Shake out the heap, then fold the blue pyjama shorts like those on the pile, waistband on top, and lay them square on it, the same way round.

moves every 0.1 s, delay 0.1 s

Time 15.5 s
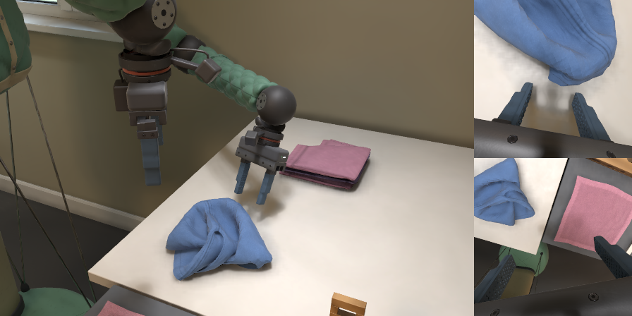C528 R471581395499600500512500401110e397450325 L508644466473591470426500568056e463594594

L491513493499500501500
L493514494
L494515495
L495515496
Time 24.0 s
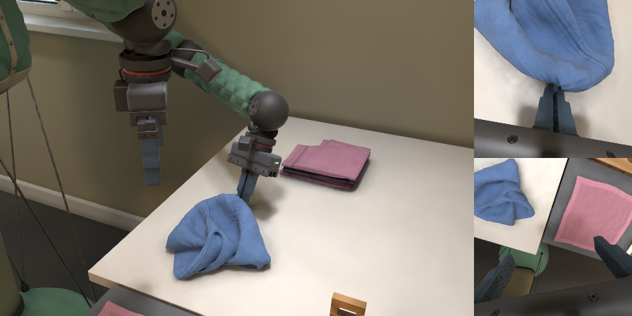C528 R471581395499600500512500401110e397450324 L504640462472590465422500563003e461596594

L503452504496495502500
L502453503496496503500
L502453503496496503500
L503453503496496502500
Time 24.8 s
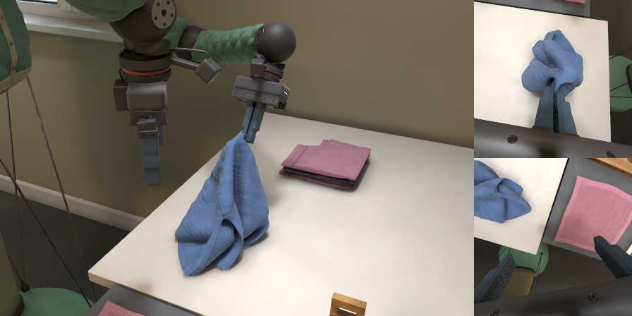C528 R471581395499600500512500401110e397450324 L507601464472584453415501552003e466586599

L502453502496495503500
L502452502496496503500
L502452502496496502500
L502453502496496502500
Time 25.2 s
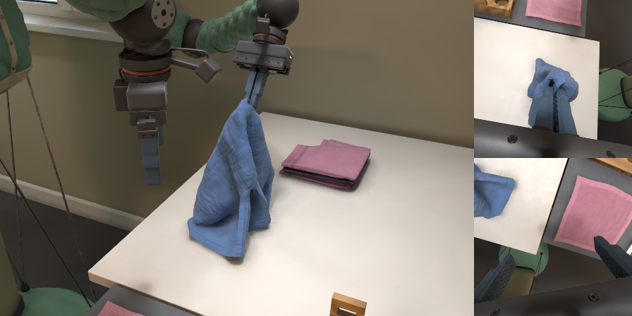C528 R471581395499600500512500401110e397450324 L508583465473580447412501547003e469582600

L502451501495495502500e511486497
L501453500496496502500
L501451501496496502500
L501453500496496502500
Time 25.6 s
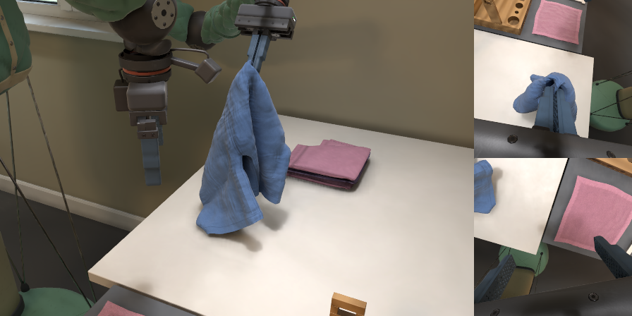C528 R471581395499600500512500401110e397450324 L509566465474577441409501541003e472577600

L501452500496495502500
L501453499496496503500
L501456499496496502500
L500471500497497501500
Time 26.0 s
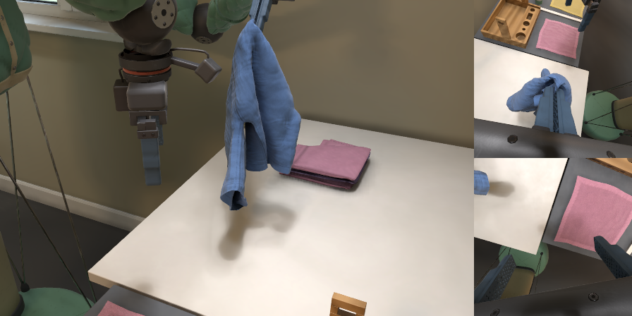C528 R471581395499600500512500401110e397450324 L510547465476573436407500536003e477571598

hold
L499497501
hold
hold
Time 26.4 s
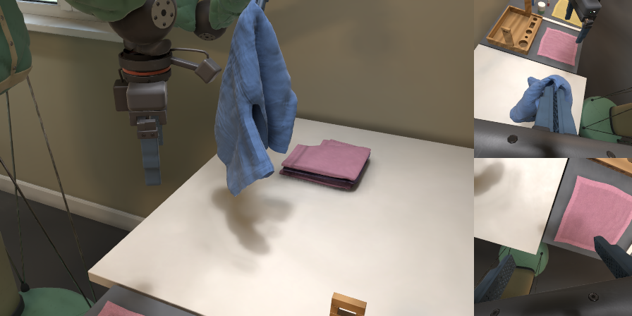C528 R471581395499600500512500401110e397450324 L510540465476571433406500533003e478569598

hold
hold
hold
hold
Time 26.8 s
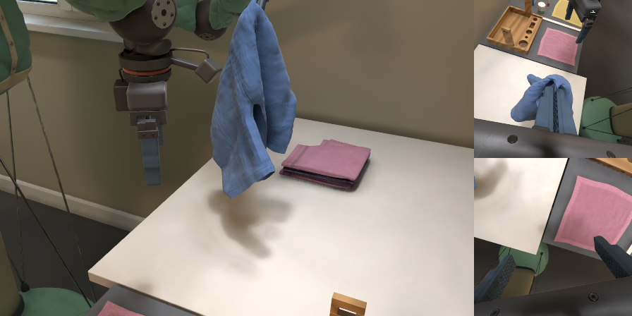C528 R471581395499600500512500401110e397450324 L510540465476571433406500533003e478569597

hold
hold
hold
hold
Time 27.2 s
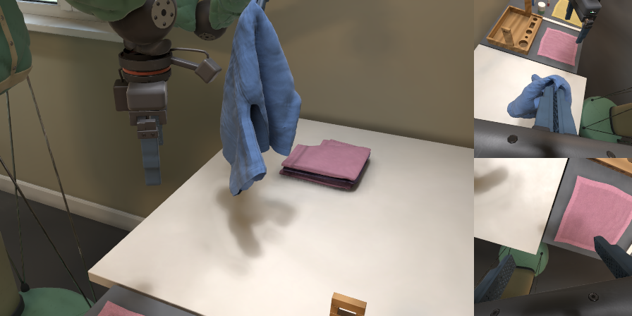C528 R471581395499600500512500401110e397450324 L510540465477571433406500533003e478569597

hold
hold
hold
hold
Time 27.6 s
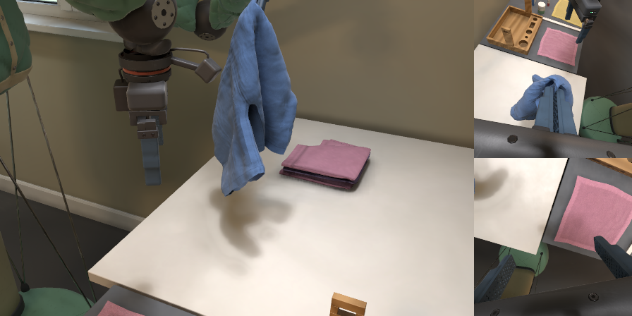C528 R471581395499600500512500401110e397450324 L510540465476571433406500533003e478569597

hold
hold
hold
hold
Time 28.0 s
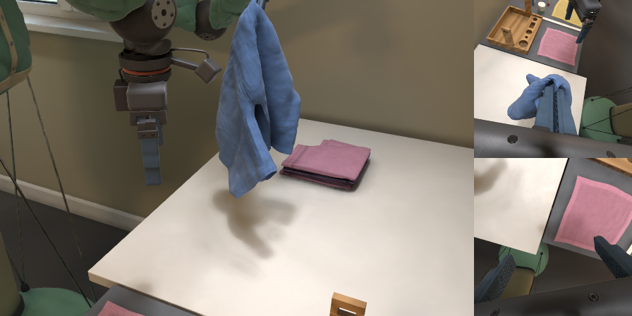C528 R471581395499600500512500401110e397450324 L510540465477571433406500533003e478569597

hold
hold
hold
hold
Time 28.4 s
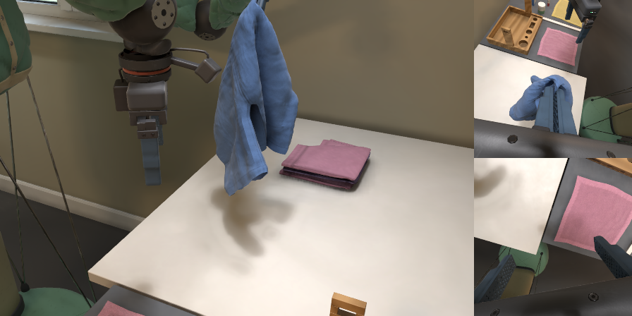C528 R471581395499600500512500401110e397450324 L510540465477571433406500533003e478569597

hold
hold
hold
hold
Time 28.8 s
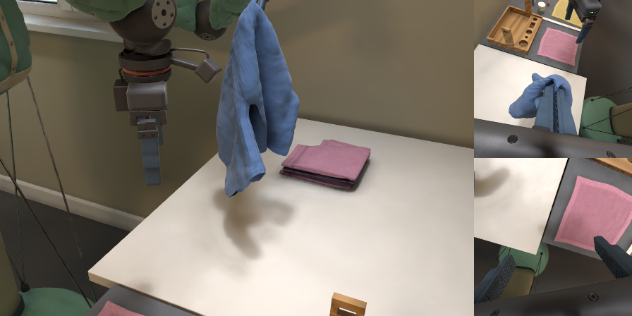C528 R471581395499600500512500401110e397450324 L510540465477571433406500533003e478569597

hold
hold
hold
hold
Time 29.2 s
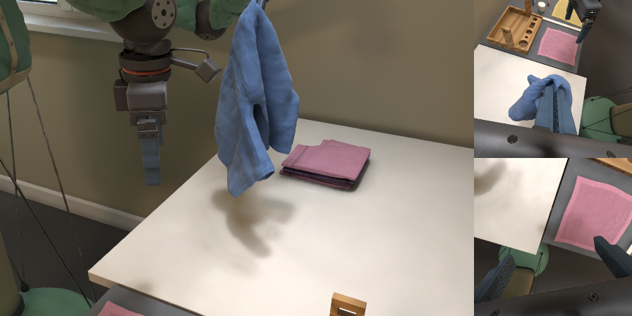C528 R471581395499600500512500401110e397450324 L510540465477571433406500533003e478569597

hold
hold
hold
hold
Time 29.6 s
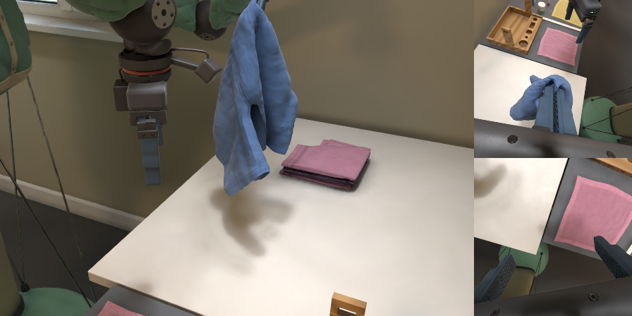C528 R471581395499600500512500401110e397450324 L510540465476571433406500533003e478569597

hold
hold
hold
hold
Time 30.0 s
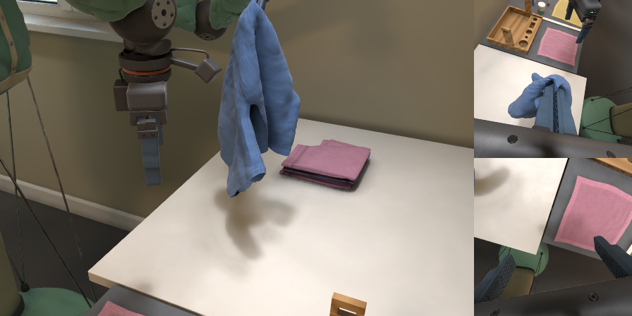C528 R471581395499600500512500401110e397450324 L510540465477571433406500533003e478569597

hold
hold
hold
hold
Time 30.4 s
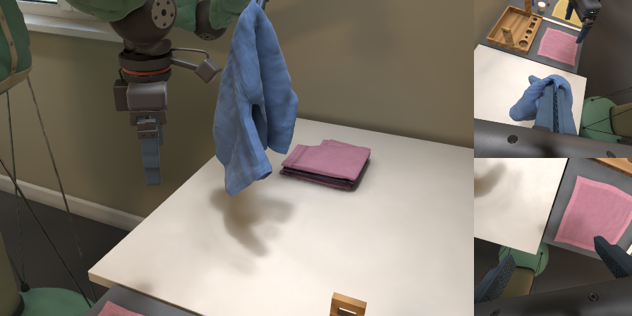C528 R471581395499600500512500401110e397450324 L510540465477571433406500533003e478569597

L501500499501493501500
L504501499502486501500
L505501499503482500500
L505501499504482500500
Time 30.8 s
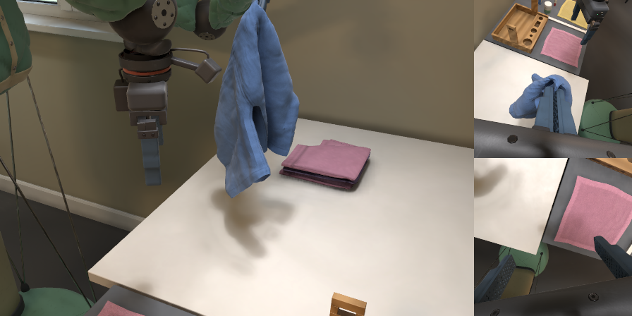C528 R472581395499600500512500401110e397450324 L511540465482572433403499524003e478569599

L505502499504482500500
L505502499503482500500
L505501500503482500500
L505501500504482500500
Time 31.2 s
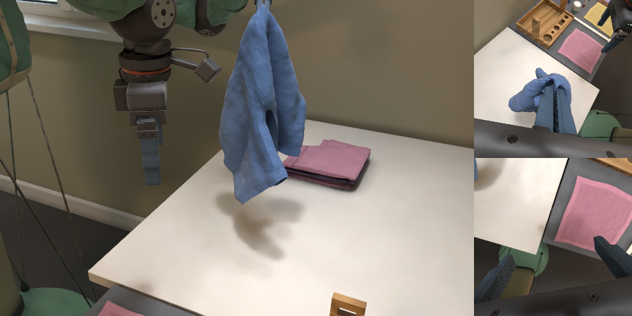C528 R471581395499600500512500401110e397450324 L514542464499575434400498499003e478567601

L505501500504483500500
L505502500503482500500
L504501501503482500500
L504501501504482500500
